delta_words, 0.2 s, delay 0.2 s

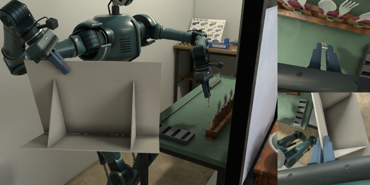R -229 231 844, 56 81 18, -7 26 -96, 3. L 328 486 1280, 22 96 -15, -56 0 -83, 11. Base. Camera 623, 0 34 94, 100 1 0

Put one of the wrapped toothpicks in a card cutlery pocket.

R up 1 tipaway 0 close 3 L left 12 up 4 near 94 tipaway 0 close 2 B500500500
